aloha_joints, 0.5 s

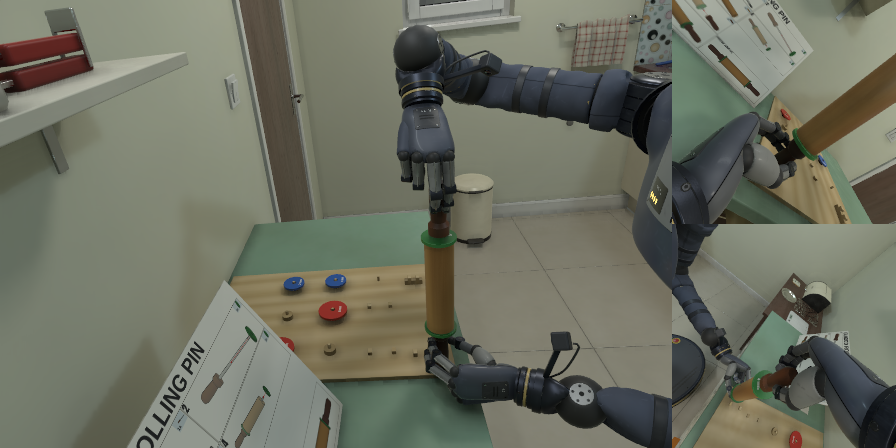R joints 96 28 -72 100 112 -75 -20, 438 14 338, 0 -1 -100, -10 100 -1, 18, tips 14 31 124, 24 64 125, 6 64 125, -9 40 59, -21 40 53. L joints -25 2 -21 113 -70 -1 151, 436 18 61, 56 -83 -6, -83 -56 -2, 18, tips 16 -29 124, 24 -62 125, 6 -62 125, -10 -43 56, -22 -42 50. Torso joints 729. Base. Camera 447 639 629, 21 -87 -45, -98 -17 -11
[-0.430, 0.030, -0.361, 1.964, -1.229, -0.020, 2.627, 0.19, 0.016, -0.029, 0.124, 0.024, -0.062, 0.125, 0.006, -0.062, 0.125, -0.010, -0.043, 0.056, -0.022, -0.042, 0.050, 1.684, 0.486, -1.261, 1.751, 1.957, -1.311, -0.350, 0.19, 0.014, 0.031, 0.124, 0.024, 0.064, 0.125, 0.006, 0.064, 0.125, -0.009, 0.040, 0.059, -0.021, 0.040, 0.053, 0.729, 0.000, 0.000, 0.000]

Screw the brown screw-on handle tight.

[-0.428, 0.036, -0.365, 1.962, -1.227, -0.029, 2.628, 0.04, 0.013, -0.046, 0.119, 0.023, -0.054, 0.123, 0.006, -0.054, 0.122, -0.011, -0.043, 0.055, -0.022, -0.042, 0.050, 1.933, 0.502, -1.468, 2.048, 1.456, -1.291, 0.981, 0.03, 0.017, 0.043, 0.121, 0.023, 0.057, 0.123, 0.006, 0.058, 0.123, -0.010, 0.041, 0.057, -0.021, 0.041, 0.051, 0.728, 0.000, 0.000, 0.000]
